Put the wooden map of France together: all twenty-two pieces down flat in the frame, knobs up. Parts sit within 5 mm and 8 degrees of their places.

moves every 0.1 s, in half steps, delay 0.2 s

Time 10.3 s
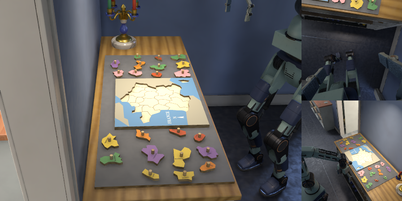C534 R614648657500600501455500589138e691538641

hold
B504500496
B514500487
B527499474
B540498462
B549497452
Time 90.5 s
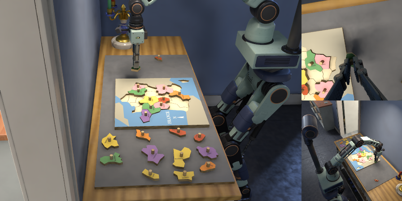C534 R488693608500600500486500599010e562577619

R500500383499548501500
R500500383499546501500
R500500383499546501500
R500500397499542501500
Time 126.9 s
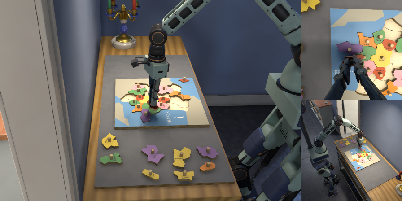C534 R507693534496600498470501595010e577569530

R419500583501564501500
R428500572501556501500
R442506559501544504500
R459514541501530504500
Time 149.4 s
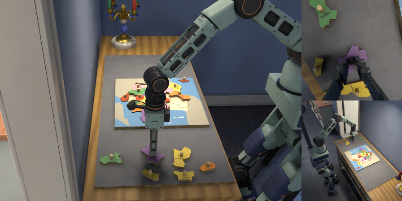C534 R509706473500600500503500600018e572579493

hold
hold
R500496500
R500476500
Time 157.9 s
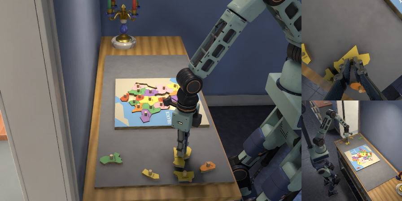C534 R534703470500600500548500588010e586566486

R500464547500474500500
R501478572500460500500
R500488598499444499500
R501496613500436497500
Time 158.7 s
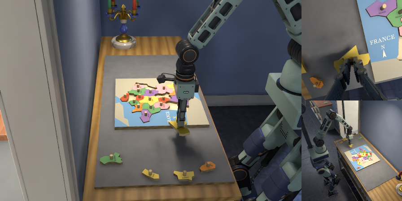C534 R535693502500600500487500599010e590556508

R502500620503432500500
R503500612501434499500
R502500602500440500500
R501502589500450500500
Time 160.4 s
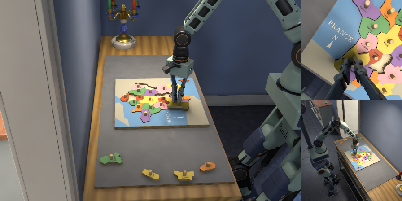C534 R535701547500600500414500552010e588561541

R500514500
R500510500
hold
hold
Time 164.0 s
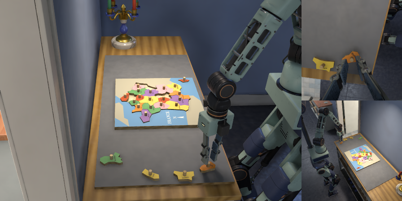C534 R557701458500600500589500547024e604559475

R500526500
R500528500
R500522500500500500476
R500512500
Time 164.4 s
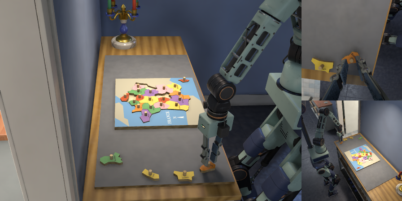C534 R557704458500600500588500547024e602561474

hold
hold
hold
hold
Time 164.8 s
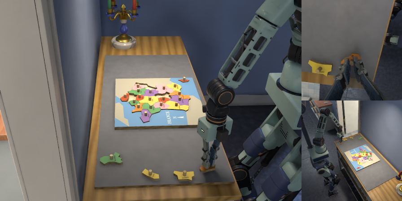C534 R557707458500600500588500547011e600562473

R500496500
R500476500
R499456501
R495450510500494500500
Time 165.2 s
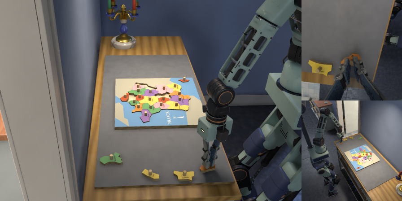C534 R557707458500600500588500547010e600562473

R492452524500488500500
R481466547501476499500
R470478571501464499500
R464490593500452500500
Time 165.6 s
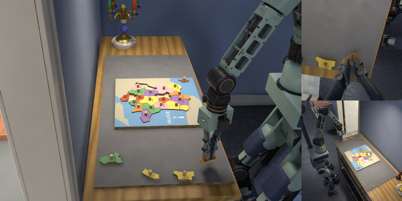C534 R556697460500600499586500551010e605556478

R457496610500444500500
R456500617500440500500
R453502617503440500500
R453500617501440501500
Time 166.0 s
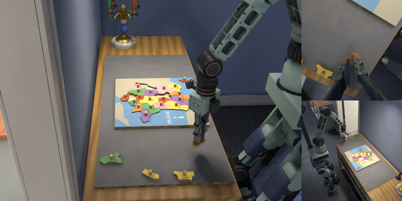C534 R548693479500600500564500577010e600554491

R456500617501438501500
R456500617500438500500
R456500614501440499500
R454500616501440501500
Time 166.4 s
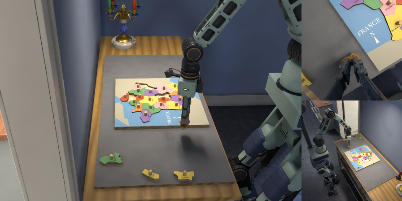C534 R538693505500600500523500597010e592555506

R453500617501440501500
R456500614500440500500
R456502614500440500500
R454502616501438501500
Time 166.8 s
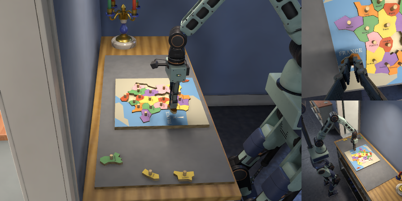C534 R528693531500600500478500598010e586559523

R454500616501438501500
R454500613501440501500
R457500610500442503500
R461500602500446503500
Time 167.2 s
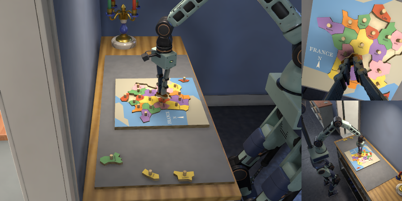C534 R518693556501600500436500577010e582567540

R467502585501454501500
R475510564501466501500
R483520543501478501500
R491526522501488501500
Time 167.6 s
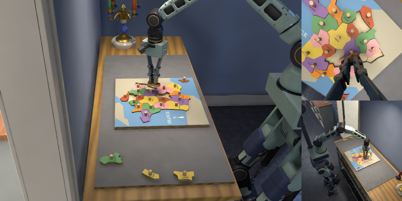C534 R509693578500600500411500546010e579577554

R495526507
R500516500
R500504500500500500500
hold
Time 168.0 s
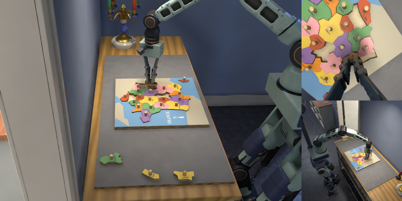C534 R507699584500600500407500536010e577583558

hold
R501508499
R501514499
R500516500
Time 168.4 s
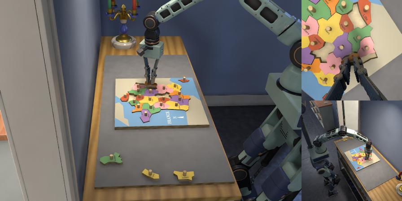C534 R507699585500600500407500536010e577583558

R500516500
R500516500
R500516500
R500510500
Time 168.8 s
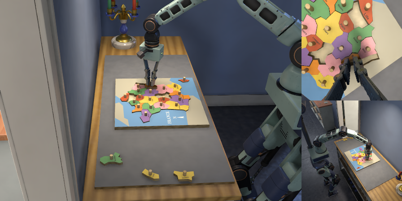C534 R507702584500600500407500536010e576585559

R500504500
hold
hold
R500500500500500500513
hold
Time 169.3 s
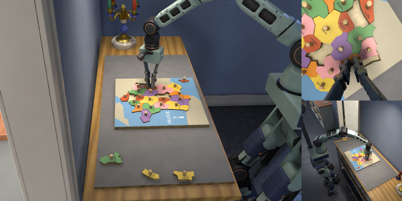C534 R507705584500600500407500536010e575586559

hold
hold
R500490500
R500470500
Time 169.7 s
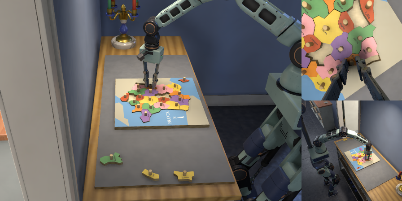C534 R507705584500600500407500536024e575586559

R497462494
R496470484
R490484463497502500500
R481490438497506500500
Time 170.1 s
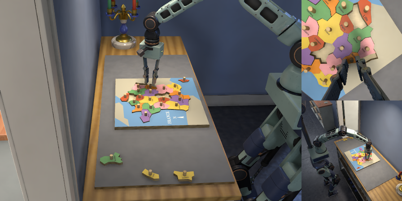C534 R507699583499600500407499536024e577583558

R474494413497508500500
R467498394496510501500
R465500383496512501500
R464500378496512501500
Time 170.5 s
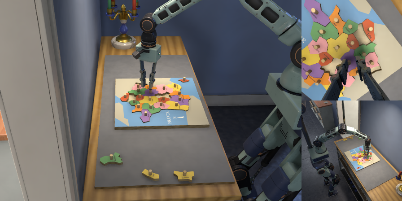C534 R502697568499600498409500541024e575581552

R464500375497510503500
R467500381497510503500
R464500378494512503500
R464500381494512503500
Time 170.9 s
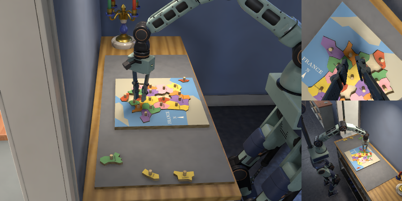C534 R495697542497600496412500548024e570580540

R465502380497510503500
R467500381497510503500
R464500378496512504500
R464500381496512504500
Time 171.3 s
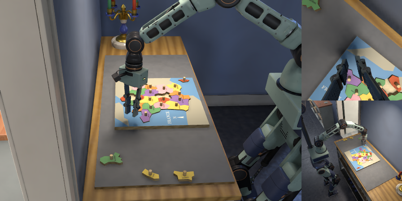C534 R487697515495600493417500555024e566583527

R465500380496510504500
R467500381496510504500
R468500385496510504500
R470500403497510503500
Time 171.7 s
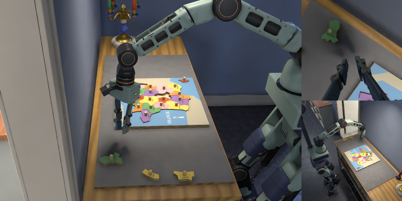C534 R479697489493599491422500563024e562589513

R478502423497508503500
R484510444497504503500
R490514466497502503500
R495516486
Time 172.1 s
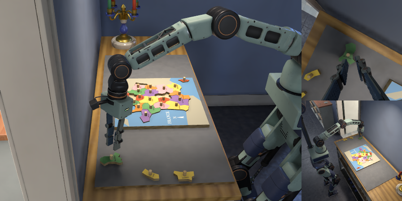C534 R473697469490599490426500568024e560599500

R499512496
hold
hold
hold
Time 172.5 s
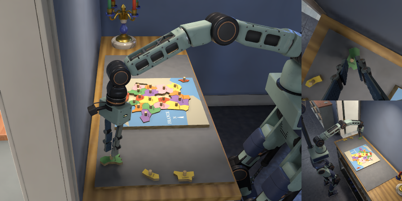C534 R472700466490599489427500568024e559603498

R499514501
R499528501
R500530500
R500522500500500500476
R500510500
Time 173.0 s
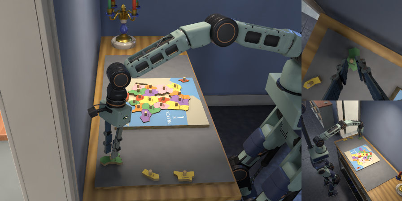C534 R472703466490599489427500568024e558605498

hold
hold
hold
hold
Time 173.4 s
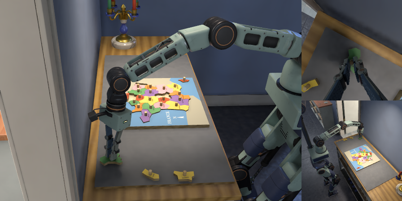C534 R472706466490599489427500568011e558607498

R500496500
R500476500
R501456501
R505448509
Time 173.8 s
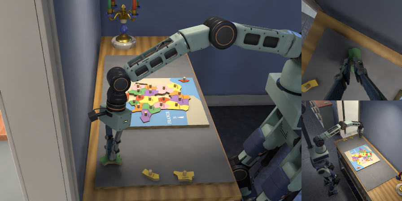C534 R472706466490599489427500568010e558606498

R511454520
R520466542500502500500
R531478564500504500500
R540488585499504499500
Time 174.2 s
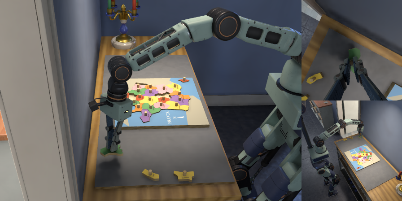C534 R473696468489599489427500568010e560598500

R547496598500504497500
R550500604500504497500
R551500605501504499500
R551498605501504499500
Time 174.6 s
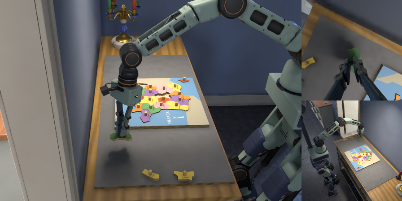C534 R481693485489599489429500570010e565584510

R551500603501504499500
R551500603501504499500
R550500604500504497500
R548500602500504497500
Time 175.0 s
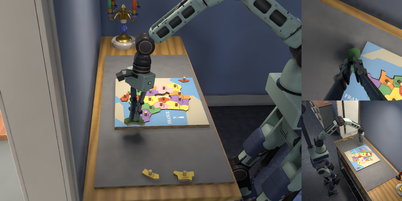C534 R493693508488599489431500572010e572574523

R548500602500504500500
R552500604500504500500
R552498604501504499500
R551500603501504499500
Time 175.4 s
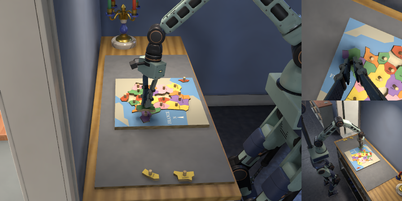C534 R504693531489599490433500574010e579568535

R548500602501504499500
R545500590500504500500
R538502577
R529510558501502499500
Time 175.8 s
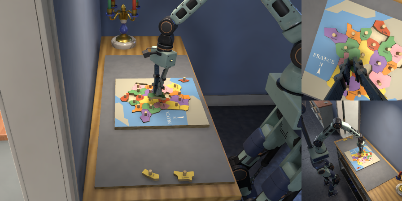C534 R515693554488599490435500576010e586565546

R518520538
R509528522
R504528507
R501518501
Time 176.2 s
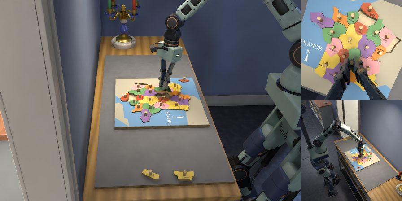C534 R522695567488599490437500577010e590566553

hold
hold
R500506500
R500512500
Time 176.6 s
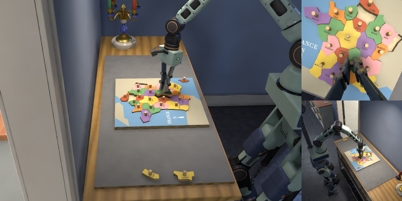C534 R522699568489599491437500577010e588568554

R499514501
R499514501
R500516500
R501516499
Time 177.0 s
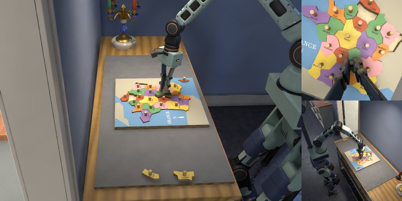C534 R522701568489599491437500577010e587569555

R501510499
R500504500
hold
hold
